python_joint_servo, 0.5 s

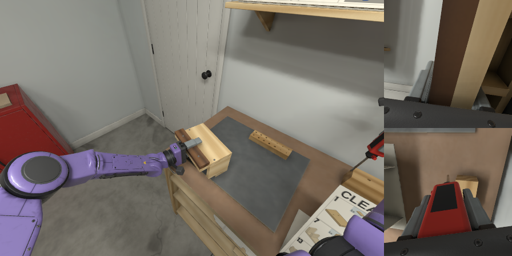R joints 155 50 -52 48 30 -107 107, 287 -752 252, -5 17 -98, 66 -73 -16, 46. L joints 99 3 40 80 -97 54 87, 548 -166 145, 26 -97 0, 0 0 -100, 40. Torso joints 785. Base. Head -15 43. Camera 130 -23 657, 71 -19 -68, -27 -96 0
right.servo_j([2.700, 0.867, -0.903, 0.830, 0.529, -1.872, 1.868])
right.gripper.move(0.046)
left.servo_j([1.731, 0.047, 0.703, 1.400, -1.689, 0.945, 1.519])
left.gripper.move(0.040)
torso.move(0.785)
base.move(0.000, 0.000, 0.000)
head.move(-0.270, 0.750)

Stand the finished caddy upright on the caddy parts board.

right.servo_j([2.711, 0.903, -1.098, 0.837, 0.513, -1.586, 1.802])
right.gripper.move(0.036)
left.servo_j([1.733, 0.049, 0.705, 1.403, -1.685, 0.943, 1.516])
left.gripper.move(0.000)
torso.move(0.784)
